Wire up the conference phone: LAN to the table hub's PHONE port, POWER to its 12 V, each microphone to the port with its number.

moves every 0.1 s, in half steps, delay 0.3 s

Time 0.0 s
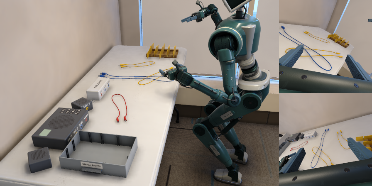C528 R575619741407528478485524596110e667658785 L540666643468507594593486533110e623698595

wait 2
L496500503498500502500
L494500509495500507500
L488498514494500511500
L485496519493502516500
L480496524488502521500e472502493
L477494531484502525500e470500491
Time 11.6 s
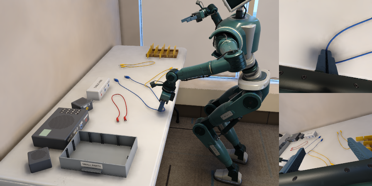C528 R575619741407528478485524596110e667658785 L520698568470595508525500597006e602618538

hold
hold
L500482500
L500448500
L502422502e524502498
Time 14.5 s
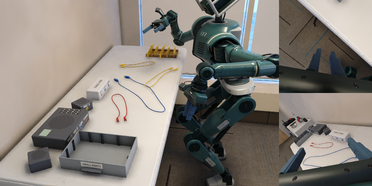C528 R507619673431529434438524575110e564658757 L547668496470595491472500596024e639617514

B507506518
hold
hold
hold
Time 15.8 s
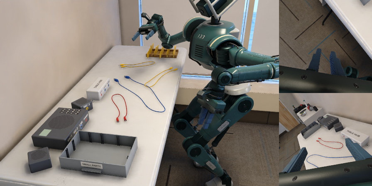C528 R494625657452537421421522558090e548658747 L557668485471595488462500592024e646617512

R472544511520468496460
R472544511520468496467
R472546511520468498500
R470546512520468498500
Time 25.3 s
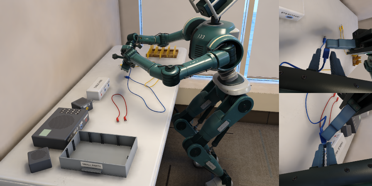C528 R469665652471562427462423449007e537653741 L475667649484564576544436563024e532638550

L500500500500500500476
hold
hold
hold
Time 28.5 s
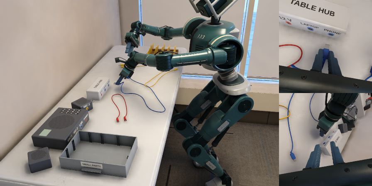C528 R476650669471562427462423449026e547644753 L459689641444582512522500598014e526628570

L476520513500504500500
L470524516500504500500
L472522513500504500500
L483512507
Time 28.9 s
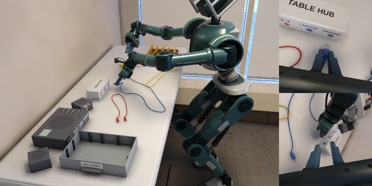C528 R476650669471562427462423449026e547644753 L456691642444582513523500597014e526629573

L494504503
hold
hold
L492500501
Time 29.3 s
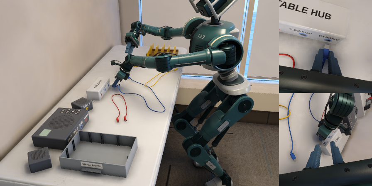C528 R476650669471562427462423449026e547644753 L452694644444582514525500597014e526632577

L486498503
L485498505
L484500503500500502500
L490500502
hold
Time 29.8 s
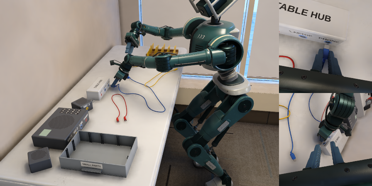C528 R476650669471562427462423449026e547644753 L450694645444582514525500597014e526632579

hold
L490502502
L484500503
L482500503500500502500
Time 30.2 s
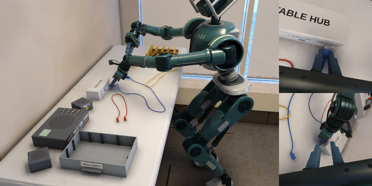C528 R476650669471562427462423449026e547644753 L449694645444582514525500597014e526633580

L480500504
L480500504
L490500502
L496500499
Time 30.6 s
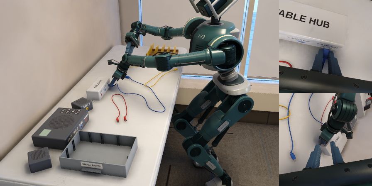C528 R476650669471562427462423449026e547644753 L447694645444582514525500597014e526633583

L502500498500500502500
L504500497500500500500
hold
hold
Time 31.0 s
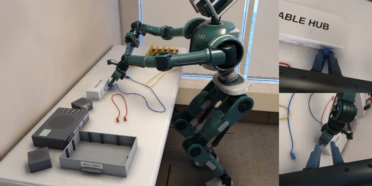C528 R476650669471562427462423449026e547644753 L447694646444582514525500597014e526633582

L502500500500500500512
hold
hold
hold
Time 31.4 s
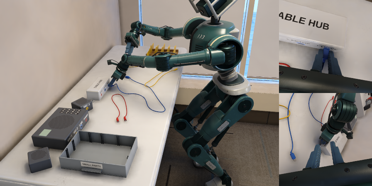C528 R476650669471562427462423449026e547644753 L447694646444581514525500597019e526633582

R497516507508500497504 L504484499
R490542520521500490500 L512458498
R483560528528500485500 L517432495
R483564530530500484500 L523412494
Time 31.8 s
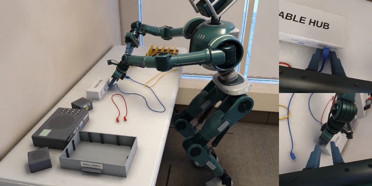C528 R475651670472564429461424447026e546644752 L447692645444582514525500597026e526632581

R485562529530500486500 L522398496
R487556527530500488500 L514394499e503436485
R490552524532500488500 L506418501
R492546522532500488500 L502462500
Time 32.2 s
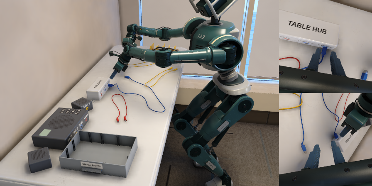C528 R472663676479579442454440435030e542644750 L451677644444581514525500597026e525625576

R493542518532498488500
R495538517532498488500
R497534517533498490500
R497534515533498490500
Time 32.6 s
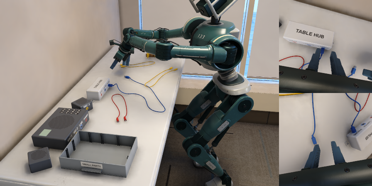C528 R470674681487592462450461423030e536645745 L452663644444582514524500597026e526615574

R497532515531496490500
R497532515531496490500
R498524513525496493500
hold
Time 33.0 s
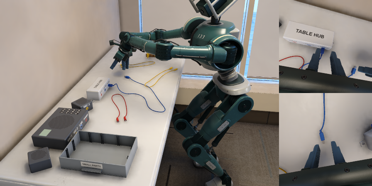C528 R469683684496599486449486415030e530644738 L452663644444582514524500597026e526615574

hold
R500500500
hold
R496514499500502500496
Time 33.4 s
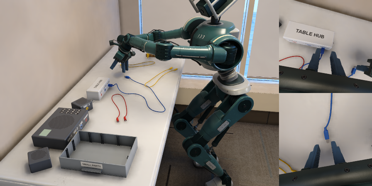C528 R469686686500600500451500413030e526644733 L452663644444582514524500597026e526615574

R489538498500508500500
R487550498500508500500
R490546500
R494534499500502500500 L500498500
R498522500
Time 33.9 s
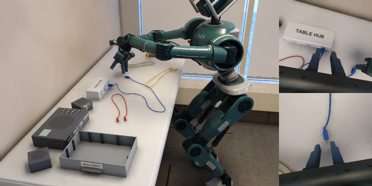C528 R467690686500600500449500414026e526645732 L452663644444582514524500597026e526615574

R500512500
hold
hold
R500506502502500500474
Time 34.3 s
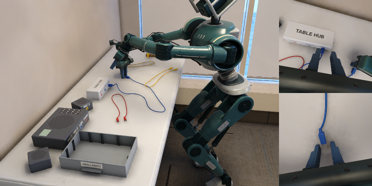C528 R466698686500600500447500415025e526648731 L452663644444582514524500597026e526615574

hold
hold
hold
hold
hold
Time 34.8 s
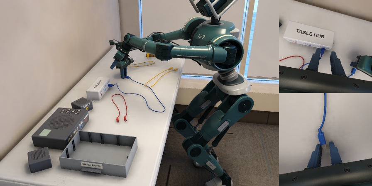C528 R465698685499600500447499415016e526648731 L452663644444582514524500597026e526615574

R502500502500500498500 L502500500502502500503
R502468498496500501500 L515496493511508496500
R501432492491502506500 L532492488523514492500
R500424480482502513500 L542488484529516491500
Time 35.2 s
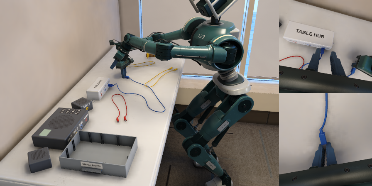C528 R466698686500600500447500415007e526648731 L452663644444582514525500597026e526615574

R499440472473502517500 L542488484529518491500
R499454464469504518500 L542488486528518489500
R500458457469504518500 L542490486528518489500
R503464453469504520500 L542488484528518487500
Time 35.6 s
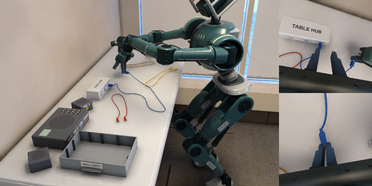C528 R466685683493599490446487417007e528645735 L460661641451581533534482592029e528619558

R504470446469504520500 L542488484526518487500
R504472444471502520500 L542488484526516485500
R506472442471502520500 L543490482525516483500
R506472444469504522500 L543488482525518483500
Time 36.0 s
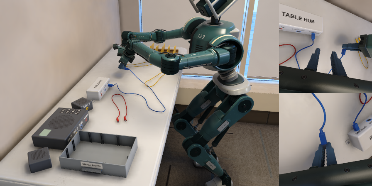C528 R466677673478592468448461424007e533646740 L469659638465575556543460581029e532625545

R506472444469504522500 L542488484524518485500
R506470444471502522500 L525492491515510491500
R505472448473502519500 L508498497
R502482469482502512500
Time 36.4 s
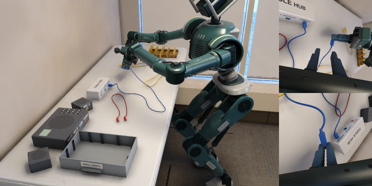C528 R467671662465580451453440435007e535649742 L477656635479567571546442568029e536631538

R502494489
hold
hold
hold
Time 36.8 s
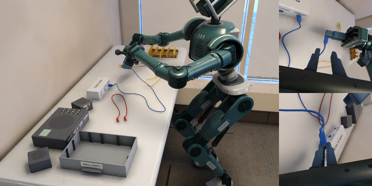C528 R468665652454564439461424448007e538653742 L481655634485563576546436562029e538634536

hold
R498502500
hold
hold
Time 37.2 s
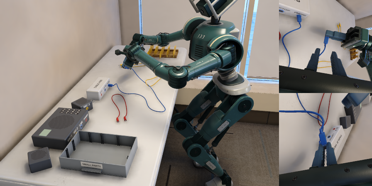C528 R469665652454564438461423449007e538653742 L481655634485563576546436562029e538634536

hold
hold
L489512518500500500495
L479526539
L476532547
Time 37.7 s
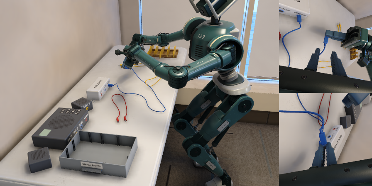C528 R468666652454564438461423449007e538653742 L481655634485563576546436562029e538634536

L478528545502500500500
L485526537
L492526532
L495526527500500500500
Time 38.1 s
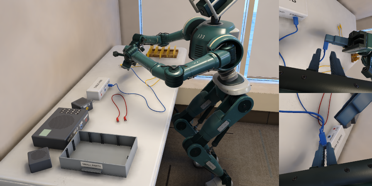C528 R468666652454564439461423449007e538653742 L477661642485563576546436562024e534636542

L498524525
L499514514
hold
hold
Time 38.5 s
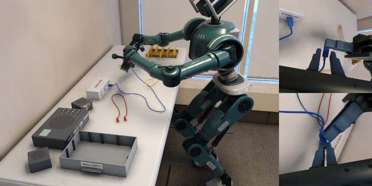C528 R468666652454564439461423449007e538653742 L475666649486563577546436561024e532638549

hold
hold
L500496500
L500496502
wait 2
L500500500500500500476
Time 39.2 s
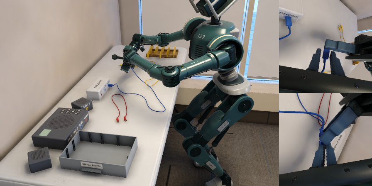C528 R468666652454564438461423449007e538653742 L475667650486563577546436561024e532639551

hold
hold
hold
R500500500500500500519
